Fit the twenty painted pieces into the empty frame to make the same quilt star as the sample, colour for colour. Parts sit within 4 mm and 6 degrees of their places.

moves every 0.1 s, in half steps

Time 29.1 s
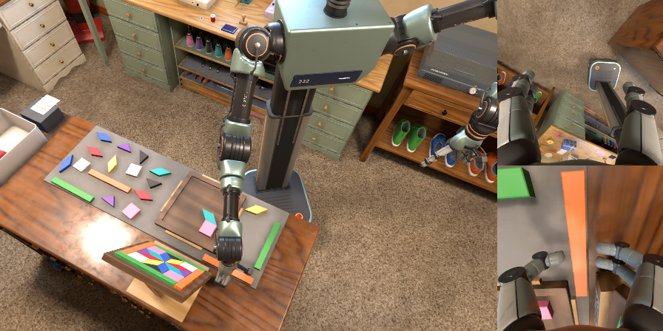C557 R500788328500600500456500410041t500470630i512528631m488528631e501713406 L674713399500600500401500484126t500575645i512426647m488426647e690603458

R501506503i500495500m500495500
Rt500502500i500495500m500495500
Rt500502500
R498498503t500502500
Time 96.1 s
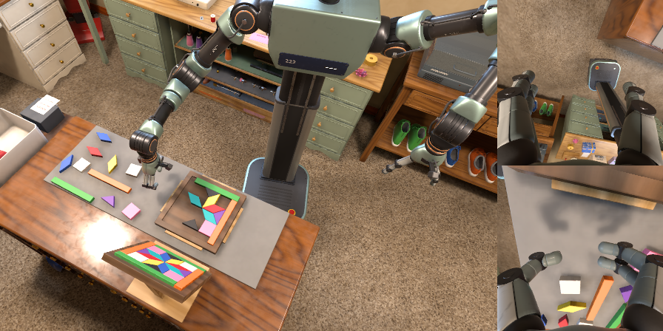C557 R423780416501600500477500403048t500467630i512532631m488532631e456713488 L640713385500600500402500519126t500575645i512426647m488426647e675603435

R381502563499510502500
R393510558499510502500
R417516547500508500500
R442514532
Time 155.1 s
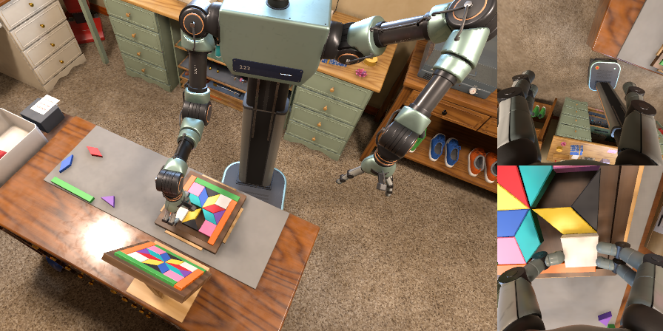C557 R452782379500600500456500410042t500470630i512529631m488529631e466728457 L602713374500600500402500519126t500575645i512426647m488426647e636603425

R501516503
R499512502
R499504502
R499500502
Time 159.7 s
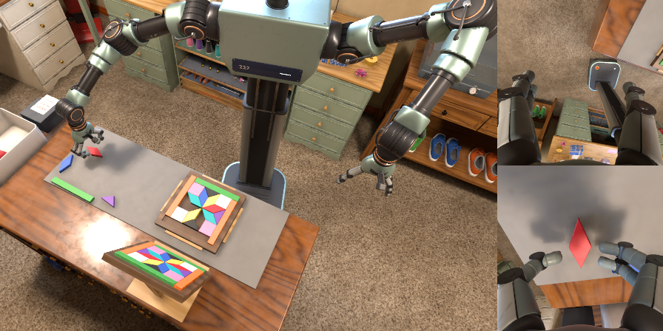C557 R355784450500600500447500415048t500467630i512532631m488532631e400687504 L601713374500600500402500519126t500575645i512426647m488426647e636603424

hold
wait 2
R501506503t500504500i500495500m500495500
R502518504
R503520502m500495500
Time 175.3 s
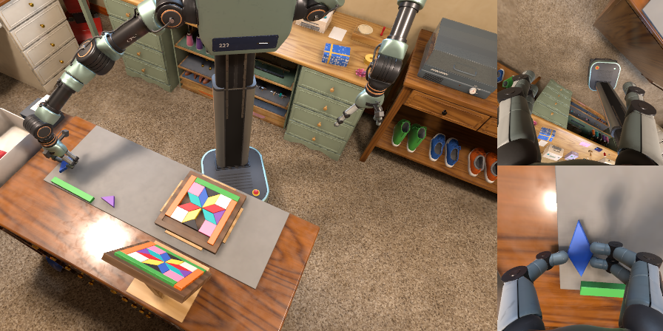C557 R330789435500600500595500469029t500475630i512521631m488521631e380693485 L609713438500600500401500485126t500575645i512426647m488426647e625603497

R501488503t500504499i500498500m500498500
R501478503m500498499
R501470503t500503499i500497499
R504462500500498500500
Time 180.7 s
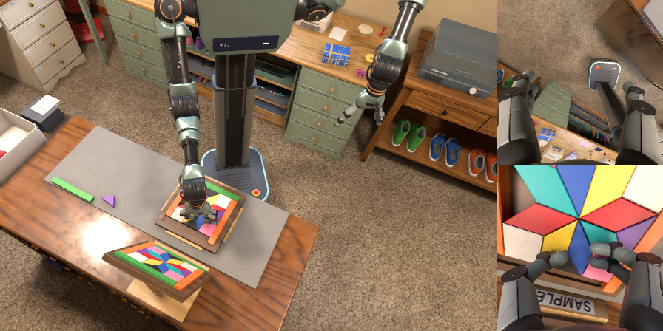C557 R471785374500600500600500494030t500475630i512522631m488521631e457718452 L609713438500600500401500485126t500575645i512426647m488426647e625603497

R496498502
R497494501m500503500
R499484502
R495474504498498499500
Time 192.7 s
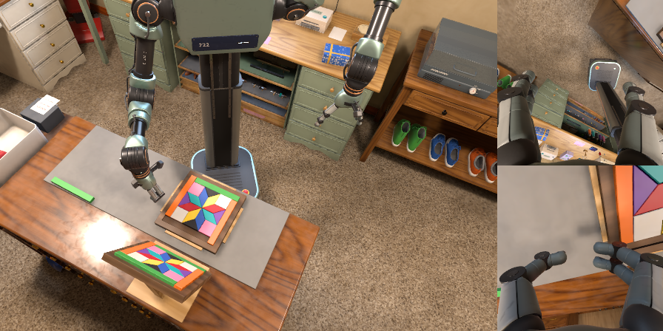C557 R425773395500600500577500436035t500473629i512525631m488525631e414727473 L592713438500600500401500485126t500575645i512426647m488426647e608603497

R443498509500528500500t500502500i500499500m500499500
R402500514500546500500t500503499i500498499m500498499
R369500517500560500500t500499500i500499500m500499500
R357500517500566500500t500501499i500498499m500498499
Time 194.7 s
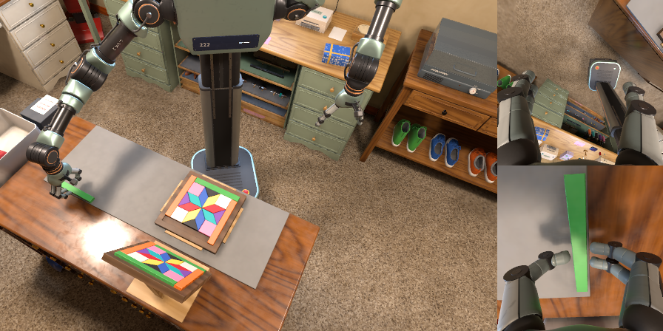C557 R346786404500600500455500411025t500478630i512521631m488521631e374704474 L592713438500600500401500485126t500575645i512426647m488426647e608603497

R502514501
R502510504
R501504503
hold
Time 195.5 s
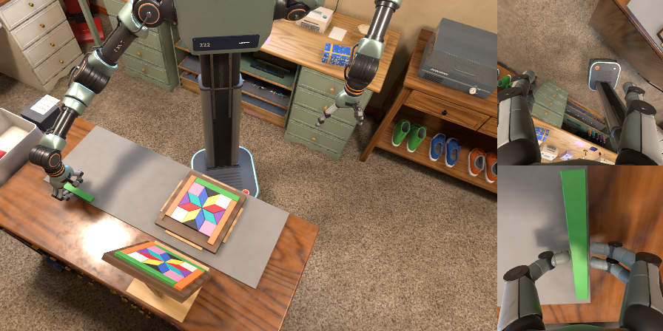C557 R346789404500600500455500411025t500478630i512521631m488521631e375705473 L592713438500600500401500485126t500575645i512426647m488426647e608603497

Rt500505500i500495500
Rt500505500i500495500m500495500
Rt500499500i500495500m500495500
Rt500499499i500499499m500499499
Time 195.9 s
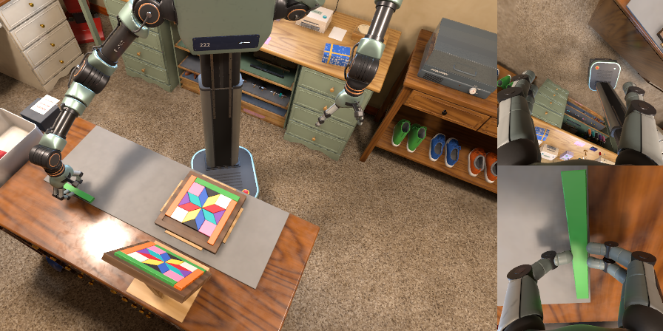C557 R346789404500600500455500411018t500481630i512516631m488516631e375705473 L592713438500600500401500485126t500575645i512426647m488426647e608603497

Rt500501498i500498498m500498498
R501498503t500503498i500499499
R501488503t500504499i500498499m500497499
R501478503
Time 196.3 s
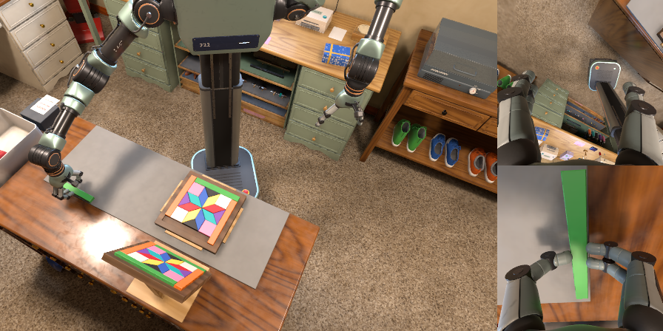C557 R346788404500600500455500411018t500481629i512516630m488516630e375705474 L592713438500600500401500485126t500575645i512426647m488426647e608603497

R501470503i500497499
R504462500t500504498i500496499m500496499
R523442498
R550430498
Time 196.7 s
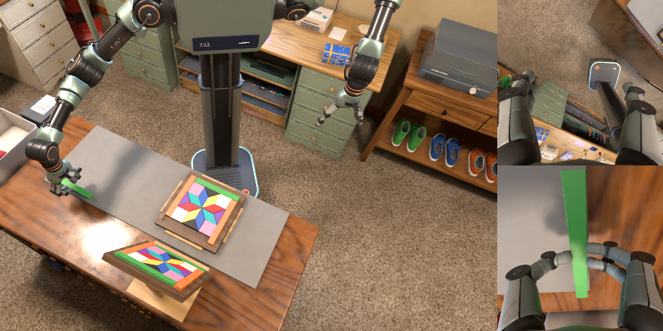C557 R349778403500600500455500411017t500481630i512515631m488515631e371701477 L592713438500600500401500485126t500575645i512426647m488426647e608603497

R588446496
R616472492
R630490489
R626494487
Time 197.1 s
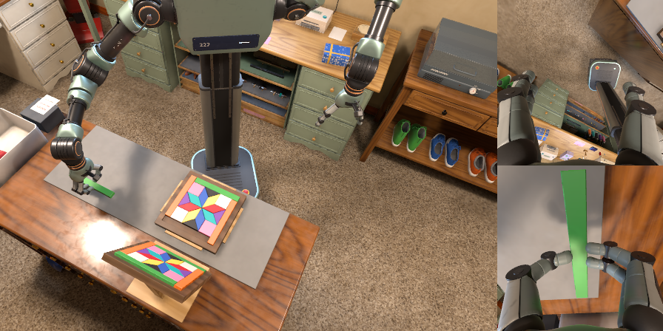C557 R374773401500600500455500411017t500481630i512515631m488515631e372705480 L592713438500600500401500485126t500575645i512426647m488426647e608603496

R613498488501498498500
R591498493
R559498497
R531498500
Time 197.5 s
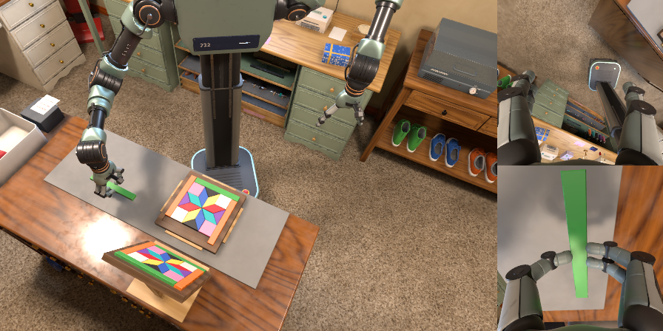C557 R391773399500600500455500411017t500481630i512515631m488515631e383714478 L592713438500600500401500485126t500575645i512426647m488426647e608603497

R511498502
hold
hold
hold
hold
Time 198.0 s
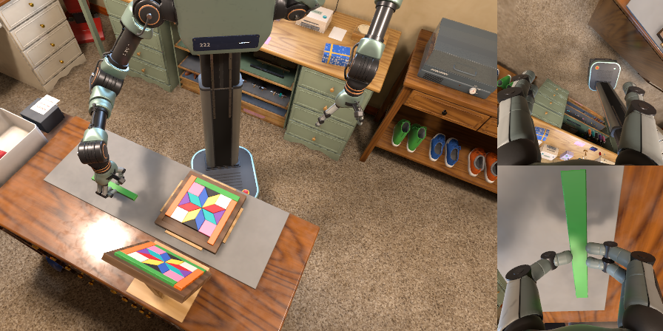C557 R392773399500600500455501411017t500481630i512515631m488515631e384715478 L592713438500600500401500485126t500575645i512426647m488426647e608603497

B505507500
B512517499
B517524499
B514520500
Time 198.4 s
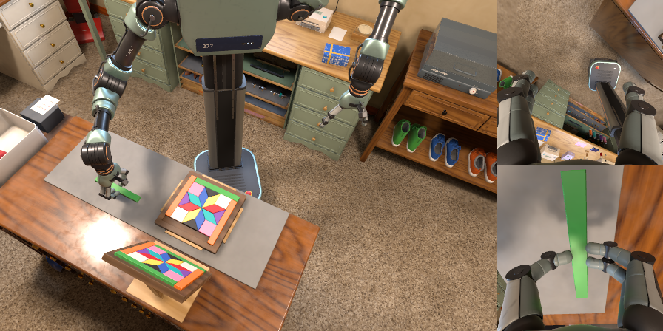C557 R395773397501600500455501411017t500481630i512515631m488515631e391715475 L595712436501600500401501485126t500575645i512426647m488426647e614603493

B507510500
hold
R483500513498500499500
hold
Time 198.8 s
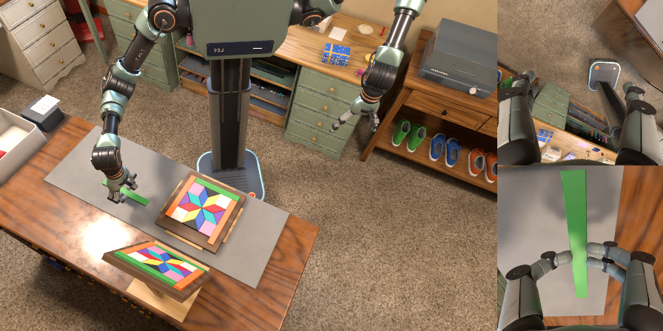C557 R402773394500600500455500411017t500481630i512515631m488515631e393715474 L602713433499600500401499485126t500575645i512426647m488426647e618603492

hold
R508496495
hold
hold
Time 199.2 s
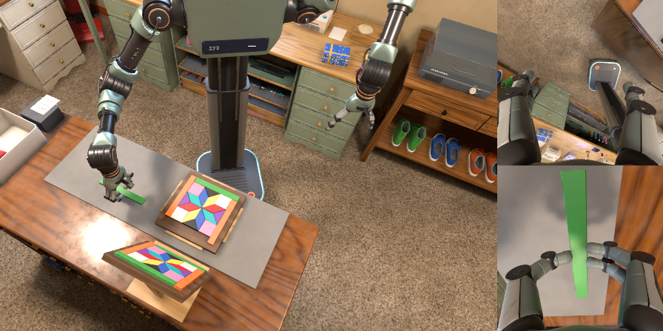C557 R401773394500600500455500411017t500481630i512515631m488515631e393715474 L601713433500600500401500485126t500575645i512426647m488426647e617603491

hold
hold
R514498497
R540498480 L498498503
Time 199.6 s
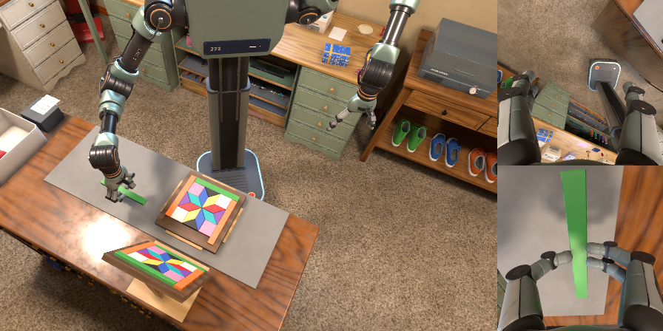C557 R402773394500600500455500411017t500481630i512515631m488515631e395716473 L601713433500600500401500485126t500575645i512426647m488426647e617603492

R573498463
R594498450
R607498446
R603498451
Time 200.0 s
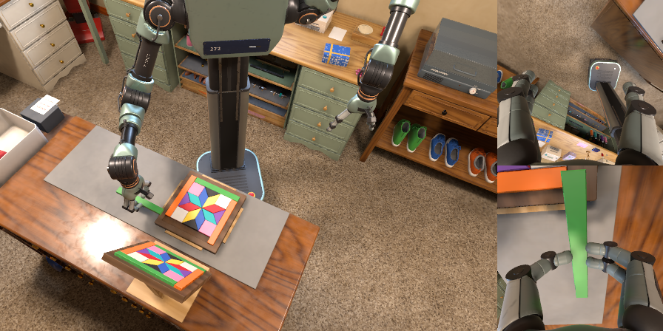C557 R417773385500600500455500411017t500481630i512515631m488515631e413722463 L601713433500600500401500485126t500575645i512426647m488426647e617603491

R603496451
R601496452
R602502450
R601510452500498500500
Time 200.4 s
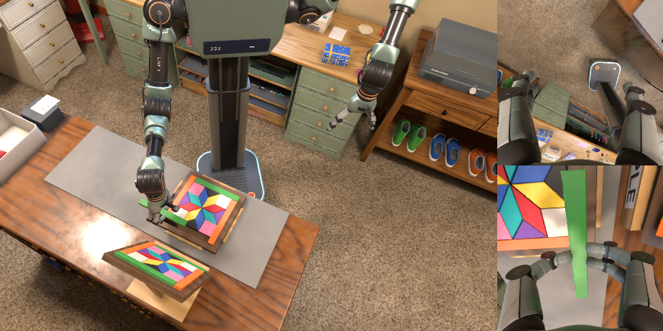C557 R443773373500600501455501411017t500481630i512515631m488515631e435721452 L601713433500600500401500485126t500575645i512426647m488426647e617603492

R589520456
R570530463
R546526479
R521514492
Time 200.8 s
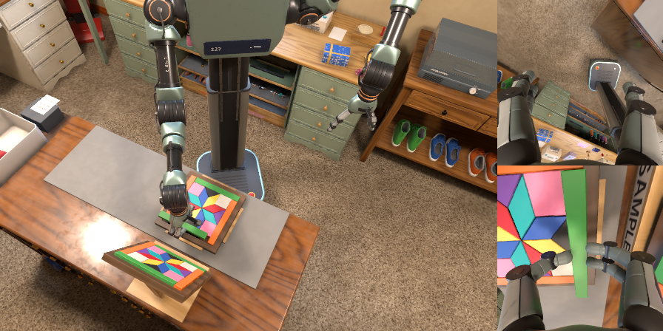C557 R458778365500600501456501410017t500481630i512515631m488515631e447715443 L602713433500600500401500485126t500575645i512426647m488426647e617603492

R506506499
hold
R498498503498500499500
hold
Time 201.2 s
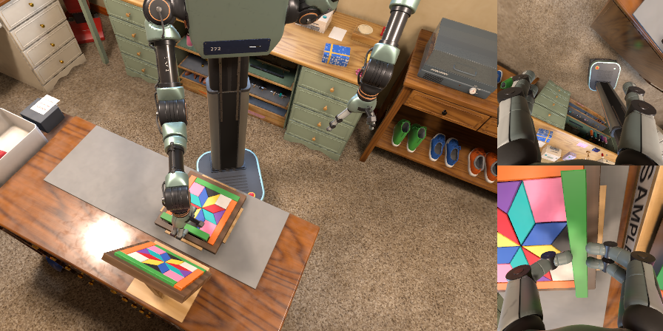C557 R460780364500600500456500410017t500481630i512515631m488515631e448714443 L601713433500600500401500485126t500575645i512426647m488426647e617603492

hold
R497506501
R497514501
R499516502
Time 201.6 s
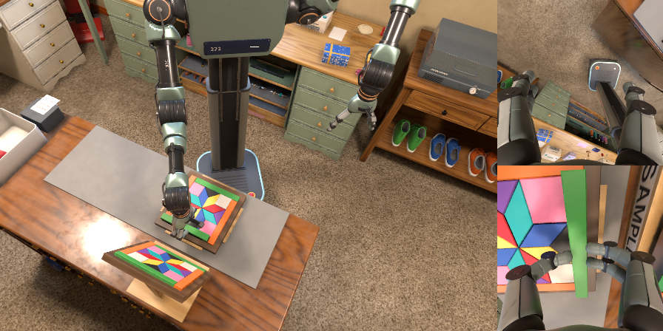C557 R460781364500600500456500410017t500481630i512515631m488515631e448714442 L602713433500600500401500485126t500575645i512426647m488426647e617603492

R498514503
R498512503
R498508503
R499504502
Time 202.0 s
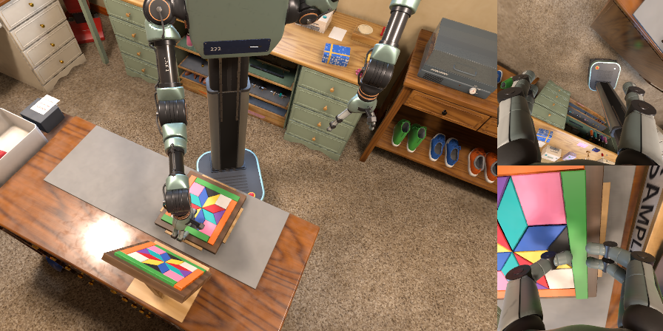C557 R460785364500600500456500410017t500481630i512515631m488515631e448714442 L602713433500600500401500485126t500575645i512426647m488426647e617603492

hold
hold
hold
Rt500503499i500498499m500498499
R498500503t500500499i500499500m500499500
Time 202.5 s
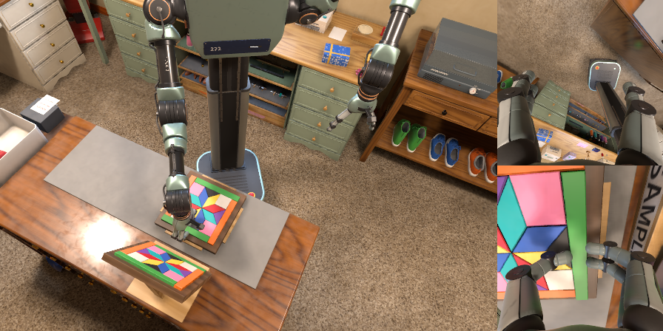C557 R460785364500600500456500410017t500481630i512515631m488515631e448714442 L602713433500600500401500485126t500575645i512426647m488426647e617603492

Rt500498500i500502500m500502500
Rt500497500i500503500m500503500
R498496503t500495500i500505500m500505500
R499492502t500491500i500509500m500509500
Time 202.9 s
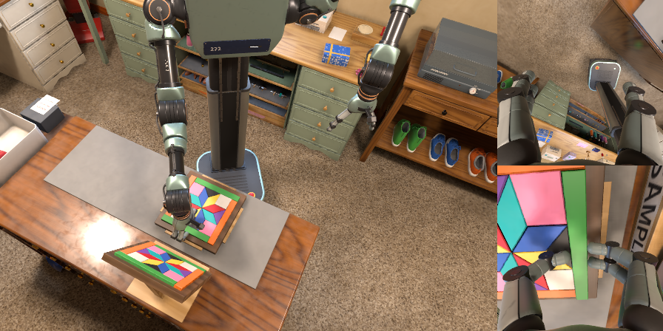C557 R460785364500600500456500410024t500477630i512518631m488519631e448714442 L602713433500600500401500485126t500575645i512426647m488426647e617603492

R499484502t500487501i500514500m500514500
R499474502t500491501
R498464503
R498458503
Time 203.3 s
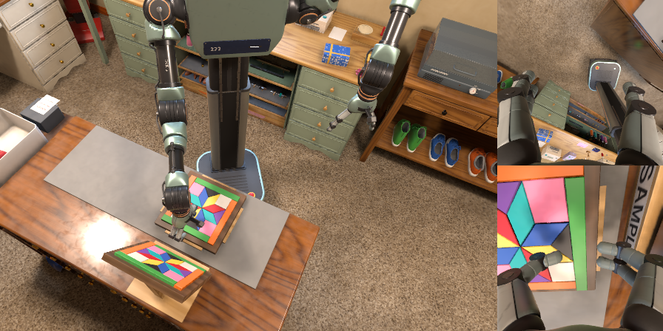C557 R460779364500600500456500410047t500467630i512531631m488531631e448714443 L602713433500600500401500485126t500575645i512426647m488426647e617603492

R498472503
Rt500501499
hold
hold
R483452516t500496506i500509512m500509512
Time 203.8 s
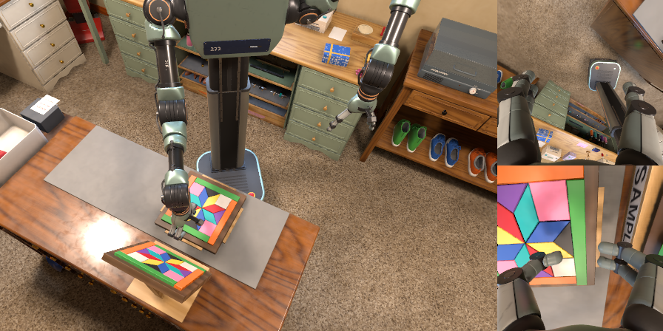C557 R460777364500600500456500410047t500468630i512531631m488532631e448715443 L602713433500600500401500485126t500575645i512426647m488426647e617603492

R467408534t500487515i500514515m500514515
R441420560t500479515i500519513m500519513
R423456582i500513506
R411480593m500507502
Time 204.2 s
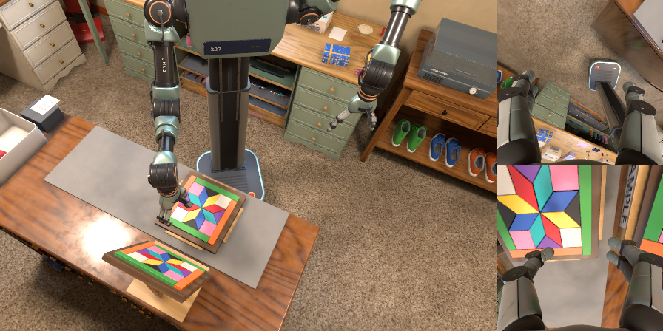C557 R449762375500600499456499410084t500449646i512550646m488550646e438722453 L602713433500600500401500485126t500575645i512426647m488426647e617603492

R410494592
R410500592m500501500
R412500592
R424500580
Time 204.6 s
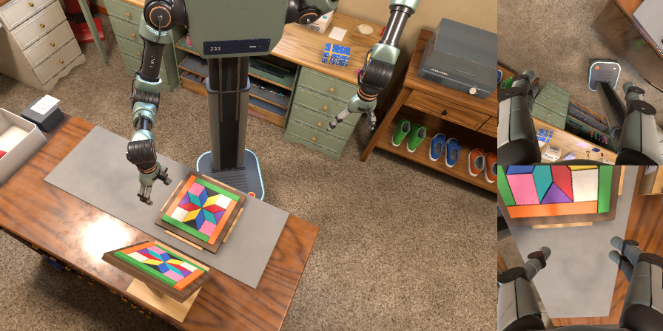C557 R433761392500600499456500410090t500446646i512553647m488553647e415725470 L601713433500600500401500485126t500575645i512426647m488426647e617603492

R434498568
R457498546
R480498525
R491498511
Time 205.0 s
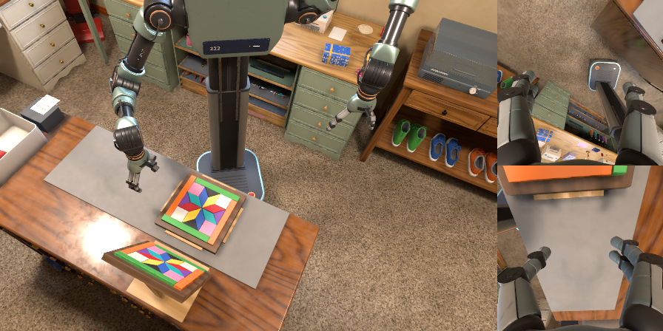C557 R421761405500600500456500410090t500446646i512553647m488553647e398720480 L601713433500600500401500485126t500575645i512426647m488426647e617603492

R498498503
hold
hold
hold
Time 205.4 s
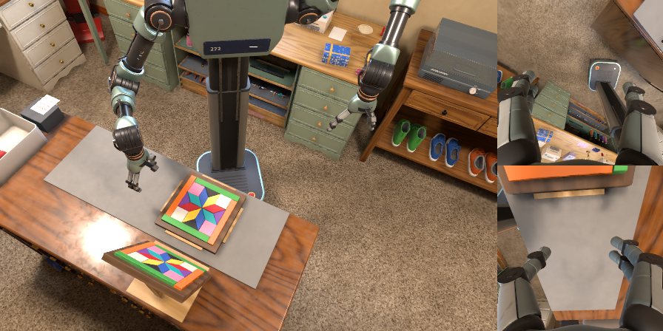C557 R420761405500600500456500410090t500446646i512553647m488553647e397719480 L602713433500600500401500485126t500575645i512426647m488426647e617603492

hold
hold
hold
hold
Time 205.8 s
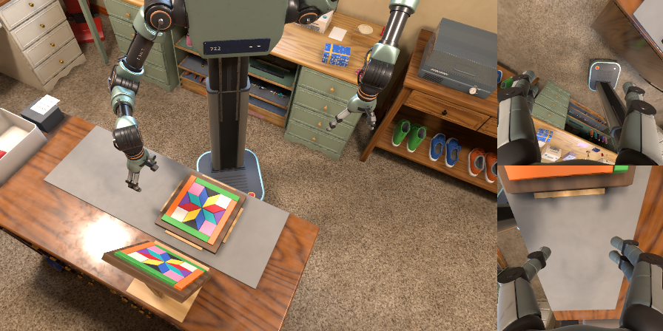C557 R420761405500600500456500410090t500446646i512553647m488553647e397719480 L601713433500600500401500485126t500575645i512426647m488426647e617603492

hold
hold
hold
hold
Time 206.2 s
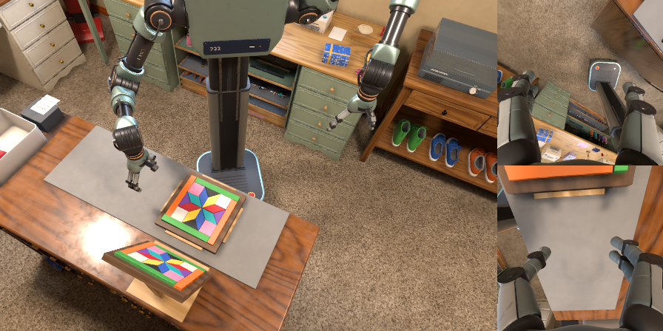C557 R420761405500600500456500410090t500446646i512553647m488553647e397719480 L601713433500600500401500485126t500575645i512426647m488426647e617603492

hold
hold
hold
hold
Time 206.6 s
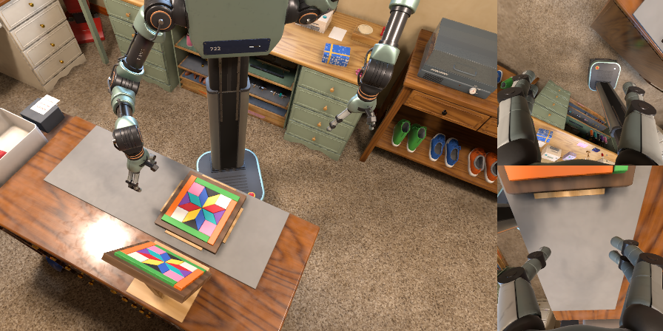C557 R420761405500600500456500410090t500446646i512553647m488553647e397719480 L601713433500600500401500485126t500575645i512426647m488426647e617603492

done
